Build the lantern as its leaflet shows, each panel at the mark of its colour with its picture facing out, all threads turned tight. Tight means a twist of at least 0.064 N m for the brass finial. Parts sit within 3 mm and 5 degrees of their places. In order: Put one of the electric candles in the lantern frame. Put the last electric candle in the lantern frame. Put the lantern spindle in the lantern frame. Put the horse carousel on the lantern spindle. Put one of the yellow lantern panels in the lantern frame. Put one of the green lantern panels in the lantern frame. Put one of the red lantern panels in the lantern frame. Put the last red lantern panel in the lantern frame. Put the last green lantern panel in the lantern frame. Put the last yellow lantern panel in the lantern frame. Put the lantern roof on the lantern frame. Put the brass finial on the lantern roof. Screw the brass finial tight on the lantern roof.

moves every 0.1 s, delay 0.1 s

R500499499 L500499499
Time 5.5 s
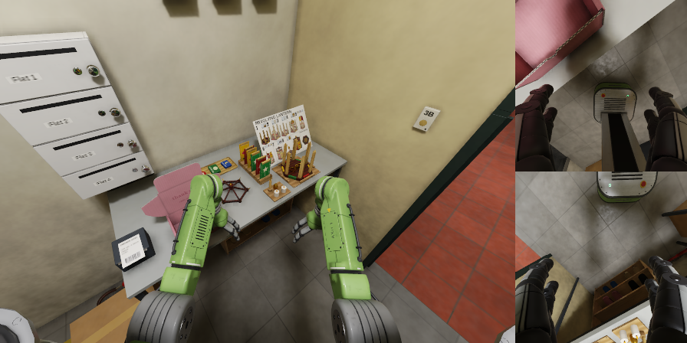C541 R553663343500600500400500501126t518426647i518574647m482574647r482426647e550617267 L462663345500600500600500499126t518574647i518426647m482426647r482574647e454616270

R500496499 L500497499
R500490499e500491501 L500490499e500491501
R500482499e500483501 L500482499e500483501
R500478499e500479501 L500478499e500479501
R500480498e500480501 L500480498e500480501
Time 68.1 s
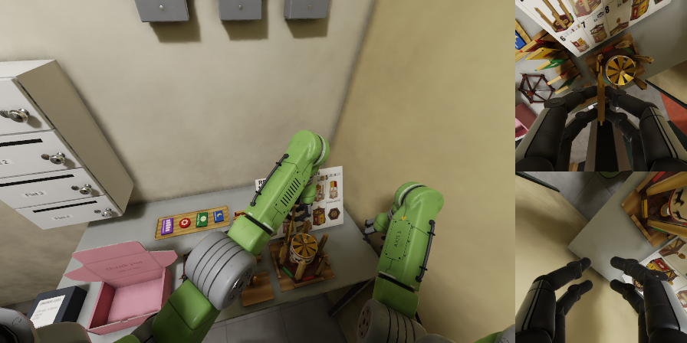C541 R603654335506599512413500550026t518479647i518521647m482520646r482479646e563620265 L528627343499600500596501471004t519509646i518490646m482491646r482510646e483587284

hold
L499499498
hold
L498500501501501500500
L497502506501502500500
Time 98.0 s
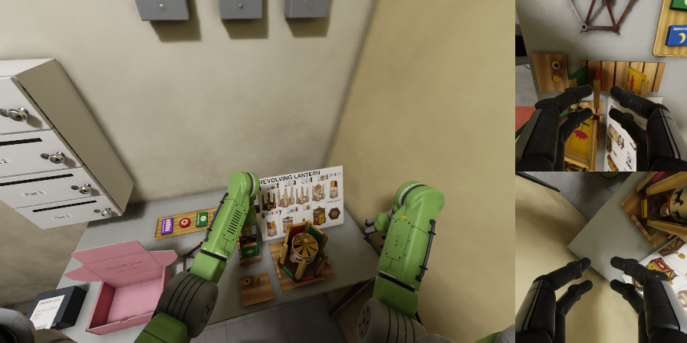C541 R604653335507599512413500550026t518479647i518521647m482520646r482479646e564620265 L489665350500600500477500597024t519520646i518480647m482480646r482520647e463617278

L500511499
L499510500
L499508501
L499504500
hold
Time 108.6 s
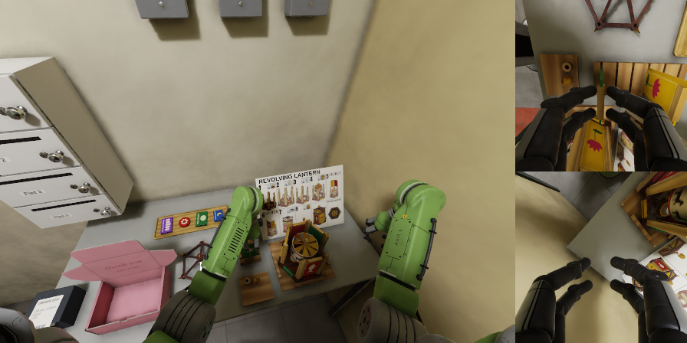C541 R604652335507599512413500550026t518479647i518521647m482520646r482479646e564619266 L491671340500600500477500597011t519513646i518487647m482486646r482514646e462624270

Lt500496500i500505500m500504500r500496500
Lt500501500i500500499m500505500r500495500
Lt500497498i500507497m500505498r500495498
Lt500488494i500519491m500516492r500483492
Lt500480490i500529484m500527484r500473484
L499498499t500478489i500531482m500530482r500470482
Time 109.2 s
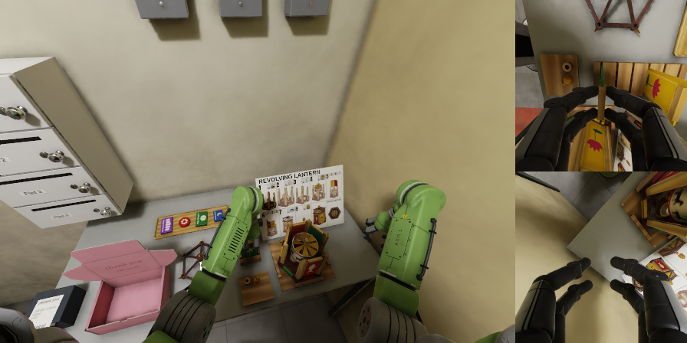C541 R604652335507599512413500550026t518479647i518521647m482520646r482479646e564619266 L491671340500600500477500597006t519512646i518490646m482489646r482511646e462624270

L499491499m500529483
L500482499
L502472499
L506463500
L513456502
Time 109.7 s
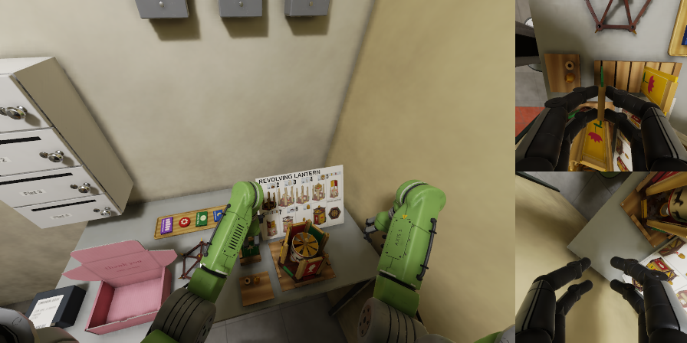C541 R604652335507599512413500550026t518479647i518521647m482520646r482479646e564619266 L492663340500600500477500597004t519510646i518491646m482490646r482510646e463620271

L518452504
L520451504
L521451504
L523451502500503500500
L525455498500508499500
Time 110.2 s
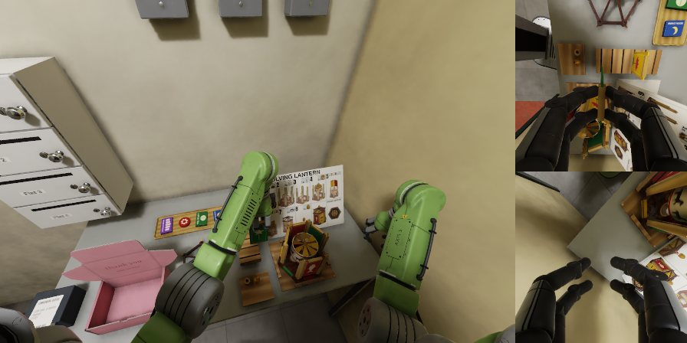C541 R604652335507599512413500550026t518479647i518521647m482520646r482479646e564619266 L502638343500600500477500597004t519510646i518491646m482490646r482510646e469602278

L527471491500518499500
L528488485500527500500
L528496482500530500500
L528498481500531499500
L527500481500531499500e513502496
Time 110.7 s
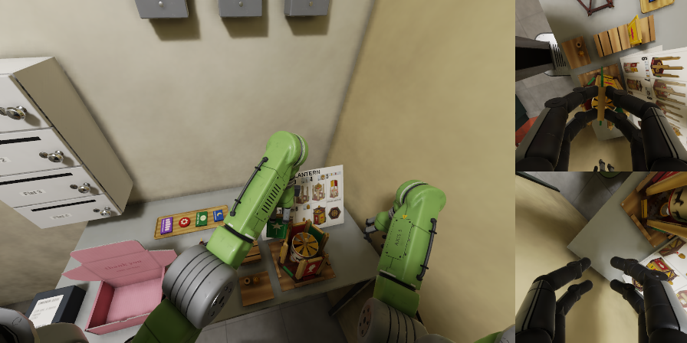C541 R604652335507599512413500550026t518479647i518521647m482520646r482479646e564619266 L517624338500600500514500599004t519510646i518491646m482490646r482510646e476589278

L526500482500531500500e513502497
L525499483500529500500e513500497
L522499485500525499500e512501497
L516499488500519499500e509501498
L510499492500513499500
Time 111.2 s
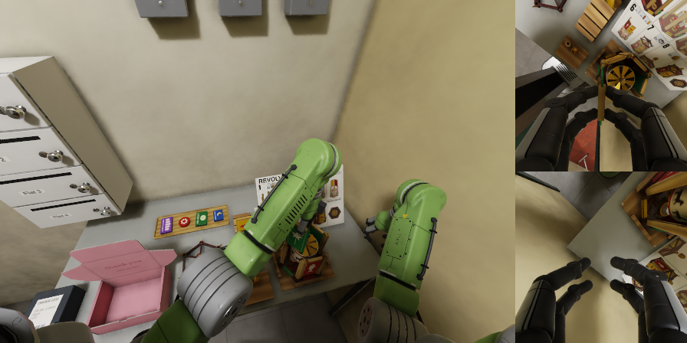C541 R603652335507599512413500550026t518479647i518521647m482520646r482479646e563619266 L532624329500600500564500577004t519510646i518491646m482490646r482510646e482588276

L504499495
hold
L498500499501500500500
hold
L499499499500500500500
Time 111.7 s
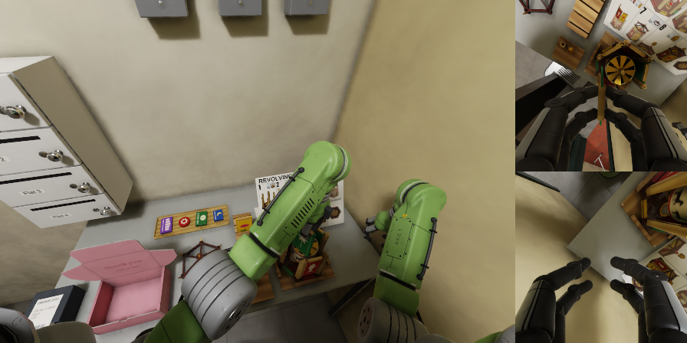C541 R603652335507599512413500550026t518479647i518521647m482520646r482479646e564619266 L535624327500600501573500568004t519510646i518491646m482490646r482510646e484588275

hold
hold
L494502499500499501500
L490504500
L491507500500499501500
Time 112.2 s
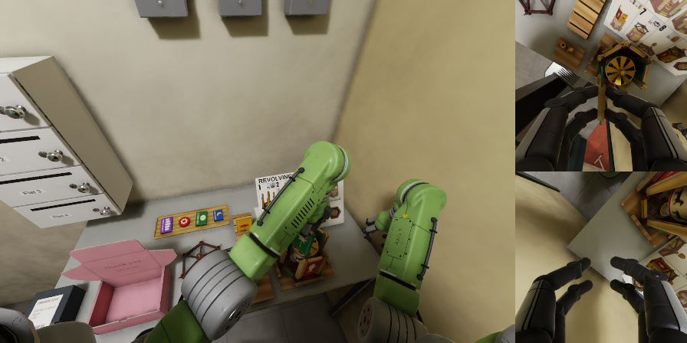C541 R603652335506599512413500550026t518479647i518521647m482520646r482479646e563619266 L534624327499600500573500569004t519510646i518491646m482490646r482510646e483588275

L494509500
L497511499
L499512499
L499515499
L499520498
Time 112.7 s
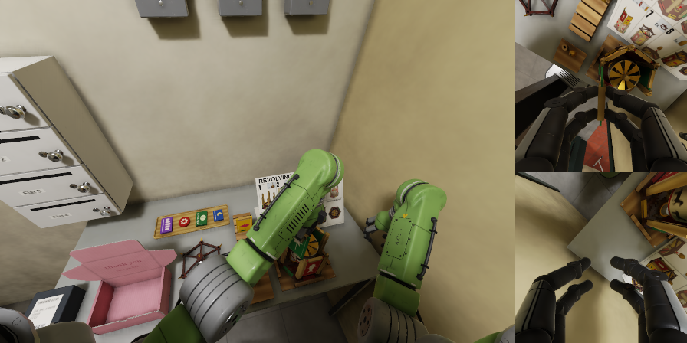C541 R604652335507599512413500550026t518479647i518521647m482520646r482479646e564619266 L532630328498600500572501569004t519510646i518491646m482490646r482510646e482592275

L498529498
Re500499501 L498536499e497526497
L498540499
L499540499
L499538499
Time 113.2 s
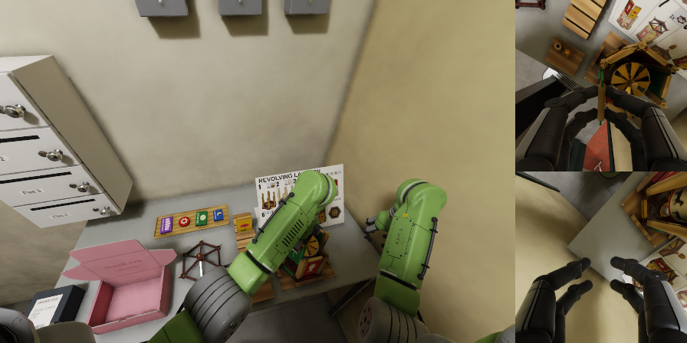C541 R603651335506599512413500550026t518479647i518521647m482520646r482479646e564618266 L532647328498600500572501569004t519510646i518491646m482490646r482510646e481604274

L499536499
L499527499501500499500
L499518499
L499512499
L499509498
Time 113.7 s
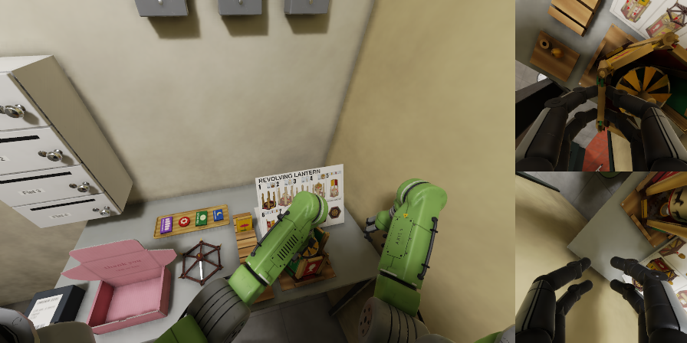C541 R604651335507599512413500550026t518479647i518521647m482520646r482479646e564618266 L532664328498600501572501569004t519510646i518491646m482490646r482510646e480615273

L499504499
L499501499
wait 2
L499500499t500489495i500516493m500515493r500484493
Lt500499500i500501500m500501500r500499500
L499499499t500501500i500499500m500499500r500501500
L498497499t500502500i500499500m500499500r500501500
L498492499t500502499i500499499m500499499r500502499
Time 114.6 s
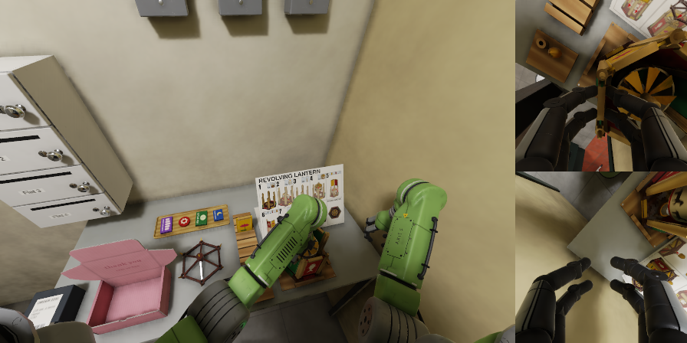C541 R604651335506599512413500550026t518479647i518521647m482520646r482479646e564618266 L532666328499600501572500569007t519512646i518489647m482488646r482511646e480616273

L498484500500499500500t500502499i500498499m500498499r500502499
L494477503500496500500t500507500i500491500m500493500r500507500
L488474508500493500500t500506501i500492500
L478484517500487500500m500495501
L470495525500482500500
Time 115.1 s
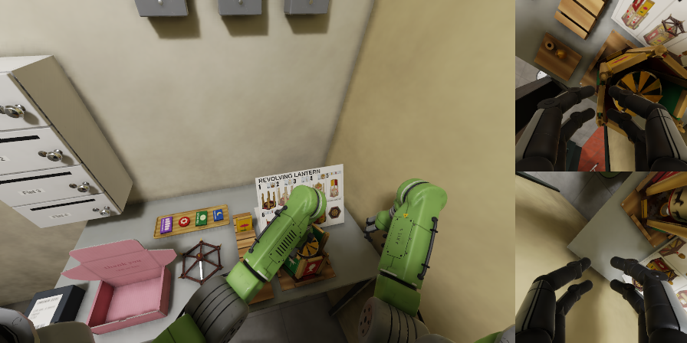C541 R603651335506599512413500550026t518479647i518521647m482520646r482479646e563618266 L529657330499600501568500573021t519519646i518482646m482483646r482517646e479612274

L465501529500479500500
L463503531500478500500m500499500e488498514
L463503531500477500500
L462503531500477500500
L462503531501477500500
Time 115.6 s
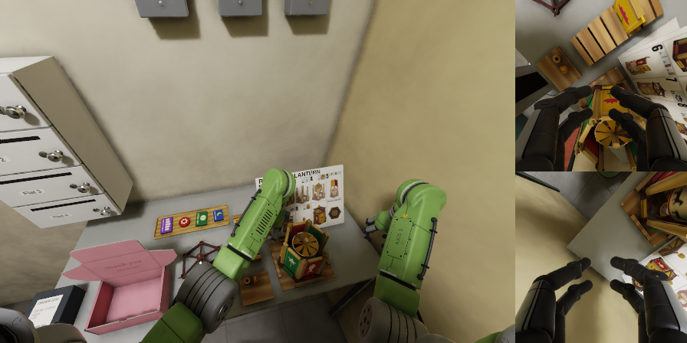C541 R604652335506599512413500550026t518479647i518521647m482520646r482479646e564619265 L511657346499600500534501594024t519520646i518480646m482480646r482519646e473612281

L462502531501477500500
L463503530501477500500
L464503529501478500500
L469502525501482500500
L476502519501486500500
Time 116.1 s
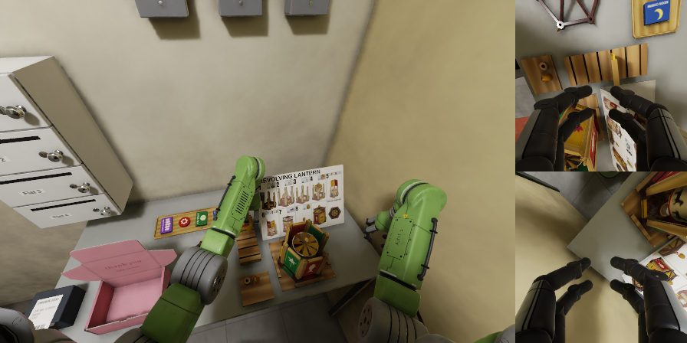C541 R604652335506599512413500550026t518479647i518521647m482520646r482479646e564619265 L491660363500600499491501600024t519520646i518480646m482480646r482519646e467612291

L486505510501492500500
L493508503501496500500
L498505500
L499501499
hold
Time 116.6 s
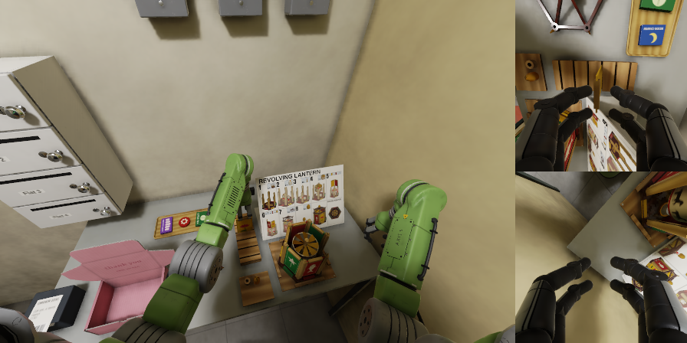C541 R604652335507599512413500550026t518479647i518521647m482520646r482479646e564619265 L484663369500600500476500597024t519520646i518480646m482480646r482519646e465613295

hold
L500505498
L500511497
L500513497
L499511498
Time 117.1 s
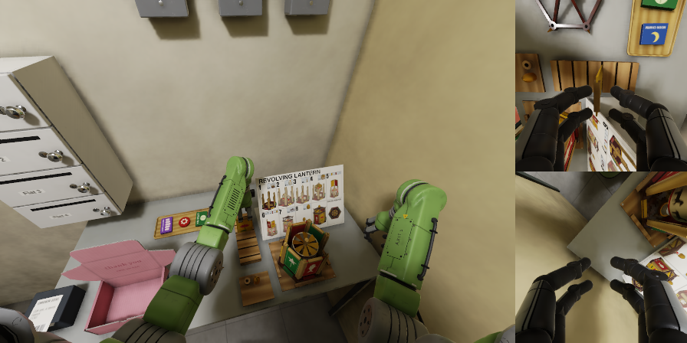C541 R604652335507599512413500550026t518479647i518521647m482520646r482479646e564619265 L484666368500600500476500597024t519520646i518480646m482480646r482519646e465614295

L499509500
L498508501
hold
L499501499
hold
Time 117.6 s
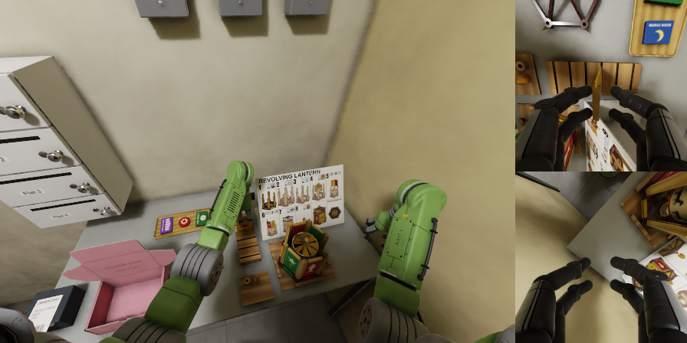C541 R604652335507599512413500550026t518479647i518521647m482520646r482479646e564619265 L484670369500600500476500597024t519520646i518480646m482480646r482519646e464616295

hold
L499499499t500497500i500502500m500502500r500498500
Lt500495500i500504500m500504500r500496500
Lm500504500
Lt500495500i500504500m500504500r500496500
Lt500495500i500504500m500504500r500496500
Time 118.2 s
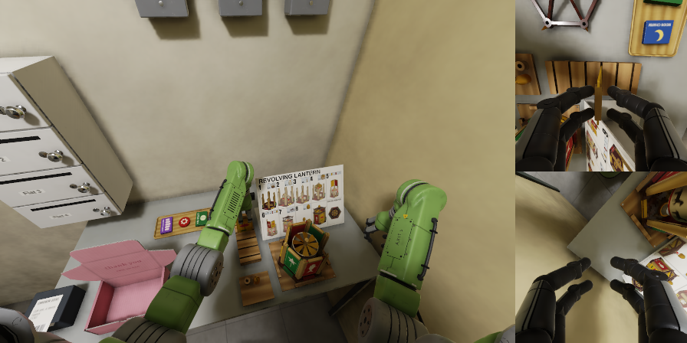C541 R604652335507599512413500550026t518479647i518521647m482520646r482479646e564619265 L484670369500600500476500597016t519515646i518483646m482483646r482516646e464616295

Lt500495500i500504500m500504500r500496500
Lt500495500i500504500m500504500r500496500
Lt500495500i500504500m500505500r500496500
Lt500501500i500499500m500500501r500496500
Lt500498499i500502499m500502499r500499500
Lt500490495i500514494m500514494r500489495
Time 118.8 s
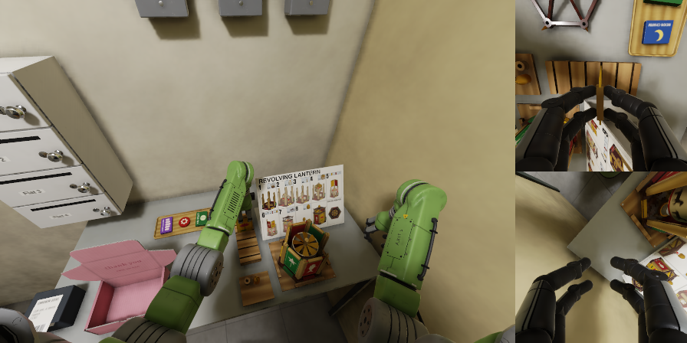C541 R604652335507599512413500550026t518479647i518521647m482520646r482479646e564619265 L484670369500600500476500597009t519510647i518486647m482487647r482511647e464616295

Lt500481491i500526488m500525487r500478488
L499498499t500477487i500532482m500532481r500470482
L499490499
L499481499i500530483m500530483
L501470499
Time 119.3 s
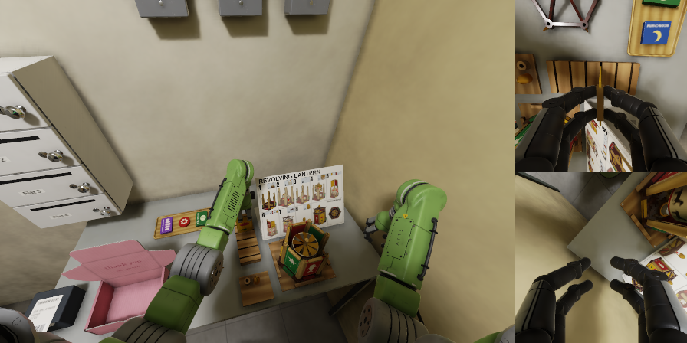C541 R604652335507599512413500550026t518479647i518521647m482520646r482479646e564619265 L484667369500600500476500597004t519508646i518488646m482489646r482509645e465616295

L502462499
L505454500
L507448501
L508445501
L509446500
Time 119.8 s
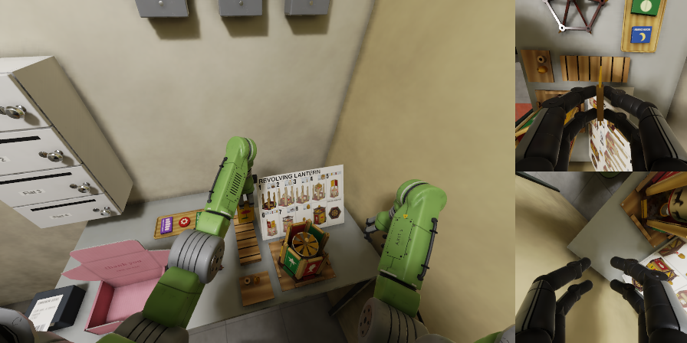C541 R604652335507599512413500550026t518479647i518521647m482520646r482479646e564619265 L487644370500600501476499597004t519508646i518488646m482490646r482509645e466604297

L515453497499497500500
Re500501501 L523462492499492500500e512466501
L534477485500487500500e516480497
Re501501501 L543491479500483500500e520493492
L547498476500480500500e522500492
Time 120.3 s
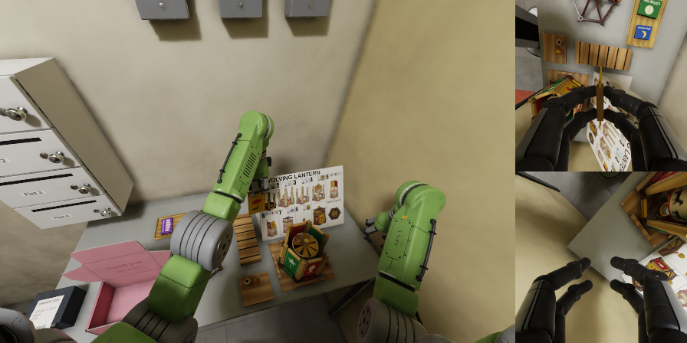C541 R604653335507599512413500550026t518479647i518521647m482520646r482479646e564620265 L501626366500600500462500593004t519508646i518488646m482490646r482509645e472588298

L548499476500479499500e522500493
L548500476500479499500e523500494
L548499476500480499500e524499495
L547499476500480499500e525497495
L547499476500479499500e526496495
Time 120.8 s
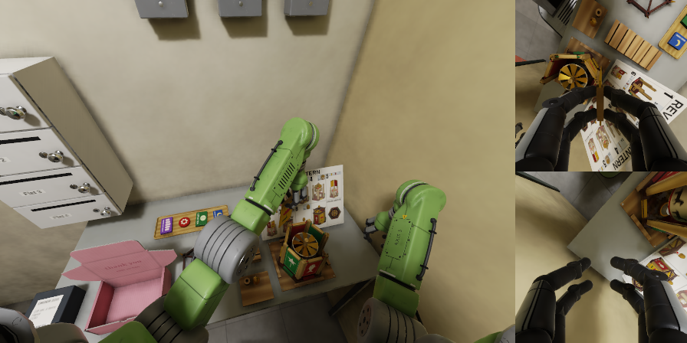C541 R603652335507599512413500550026t518479647i518521647m482520646r482479646e564620266 L528625353500600500430500571004t519508646i518488646m482490646r482509645e485587293

L548499475500479499500e527497495
L547499476500479500500e528497496
Re501500502 L544499477500481499500e527497496
Re501498501 L540499479500483499500e524495496
L529499485500487499500e518495497
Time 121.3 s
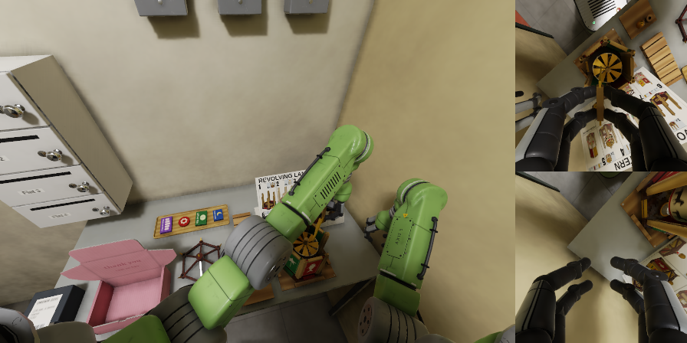C541 R603651335507599512413500550026t518479647i518521647m482520646r482479646e563619266 L554624341499600500408499540004t519508646i518488646m482490646r482509645e499583290

L518499490500491499500
L507499495
L501498498501499499500
hold
L498500498500500499500
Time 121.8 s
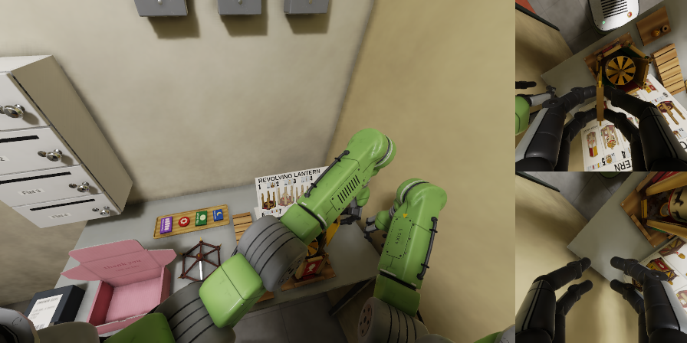C541 R603651335507599512413500550026t518479647i518521647m482520646r482479646e563619266 L562624338499600500404499529004t519508646i518488646m482490646r482509645e505582289

hold
hold
L500500495500502499500
L500503491499503499500
L499507492
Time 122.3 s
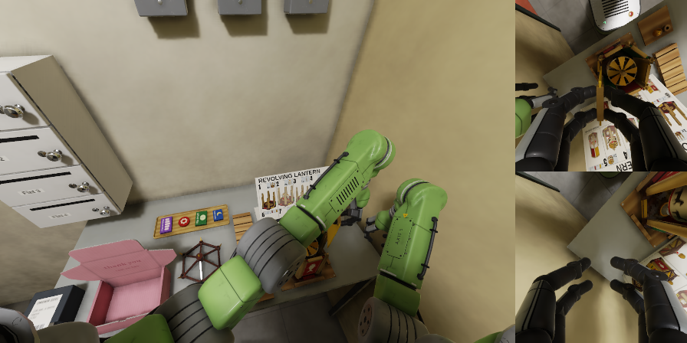C541 R603651335506599512413500550026t518479647i518521647m482520646r482479646e563619266 L562624337501600500405501530004t519508646i518488646m482490646r482509645e505583289

L499510495500501500500
L499511497
L498512498
L499515499
L499520499
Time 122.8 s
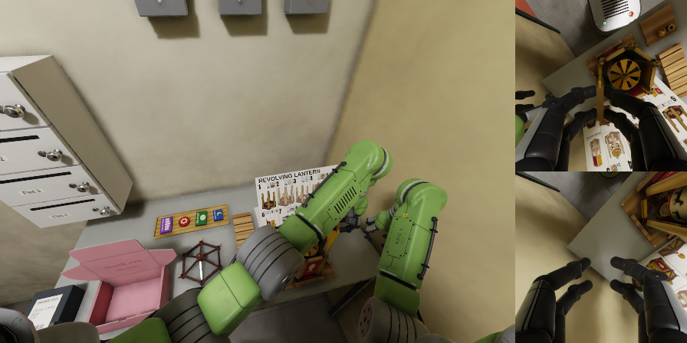C541 R603651335506599512413500550026t518479647i518521647m482520646r482479646e563619266 L562630335501600499405501532004t519508646i518488646m482490646r482509645e504587288

L498529499
L498536498
L498539498
L499539499
L499538499
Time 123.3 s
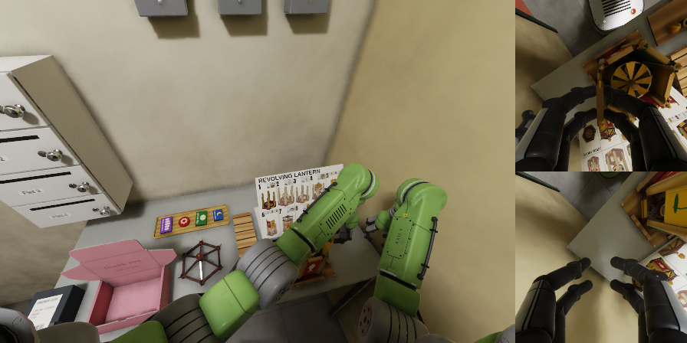C541 R603651335507599512413500550026t518479647i518521647m482520646r482479646e563619266 L562649335500600499405501532004t519508646i518488646m482490646r482509645e504599287

L499535499e497513499
L499527499
L498518498
L499511498
L499508499
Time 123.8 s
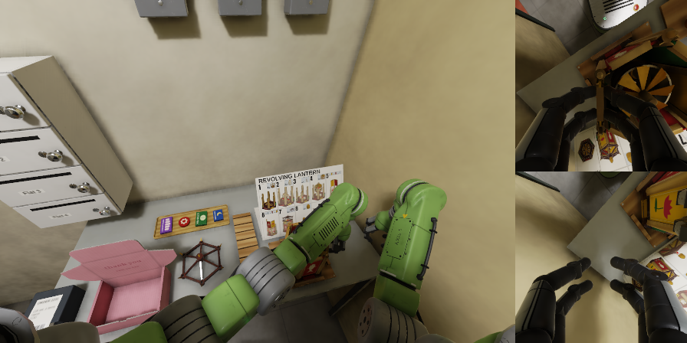C541 R603652335507599512413500550026t518479647i518521647m482520646r482479646e563619266 L562665335500600499405501532004t519508646i518488646m482490646r482509645e503606286

L499504499
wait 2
Lt500489495i500516493m500516493r500485493
L499499499t500501500i500501500m500501500r500499500
Li500499500m500499500r500501500
L498497499t500501500i500499500m500499500r500501500
L498490499t500501499i500498499m500498499r500501499
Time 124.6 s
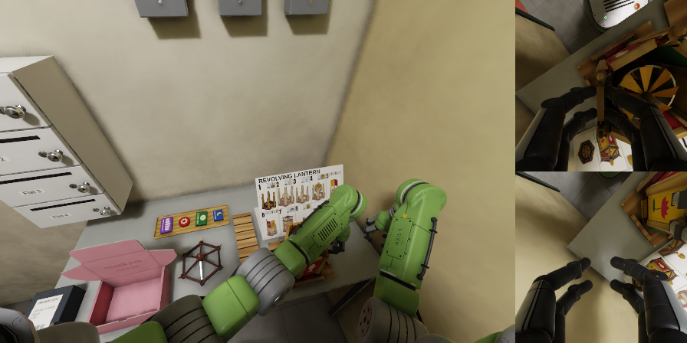C541 R603652335506599512413500550026t518479647i518521647m482520646r482479646e563619266 L562666335501600499405501532008t519510647i518487646m482488647r482512646e503607286

L497482499t500502499i500498499m500498499r500502499
L490475499500499500500t500509500i500493500m500493500r500507500
L480473499500498500500t500508501
L467482499500496500500r500505501
L456493499500495501500i500500501m500499500
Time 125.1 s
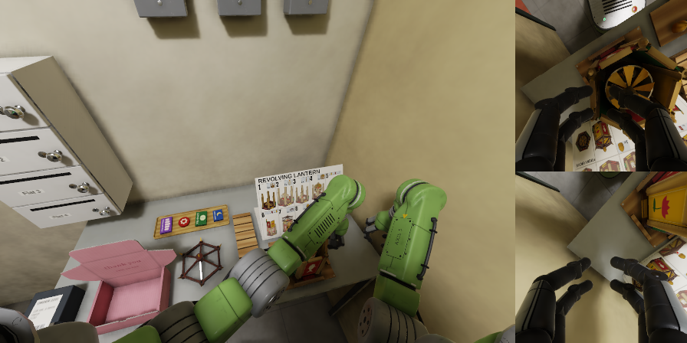C541 R603652335506599512413500550026t518479647i518521647m482520646r482479646e563619266 L556655335502600500404502530022t519518647i518480646m482481646r482518646e499606285

L449499500500494501500i500501500
L447500499499493501500
L447501499499493501500i500501500
L447501500499493501500
L446501500499493502500
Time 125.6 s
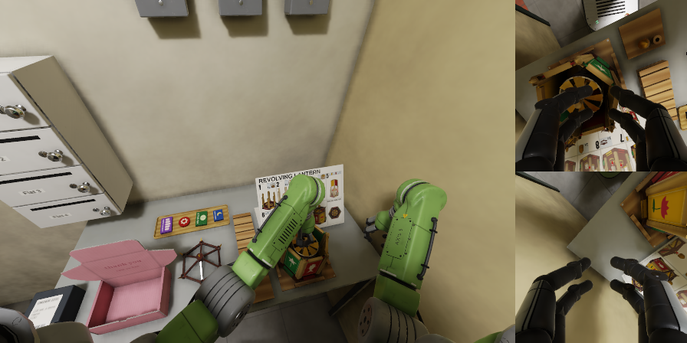C541 R604651335506599512413500550026t518479647i518521647m482520646r482479646e564619266 L530655335502600500402502518023t519519647i518481647m482481646r482519646e483614279

Re500501501 L446502500500494502500e471499486
Re500502501 L446506500500494501500e472500485
L447509499499493501500
L448513499499493501500
L449516500500493501500
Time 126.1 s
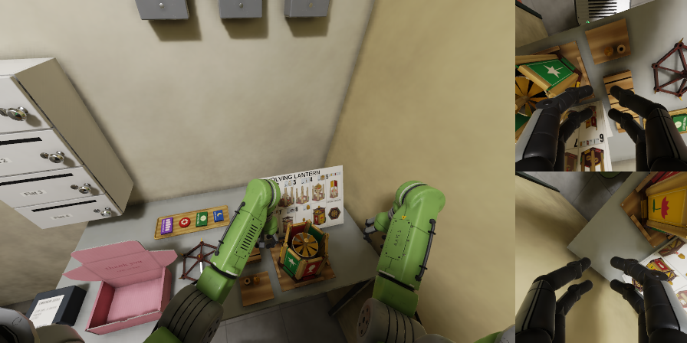C541 R604653335506599512413500550026t518479647i518521647m482520646r482479646e564621266 L501659336502600500400502505022t519519647i518481647m482481646r482519646e467618271

L450517500500493501500
L449518500500493502500
L450519500500493501500
L450519499500493501500
L450518499500494501500
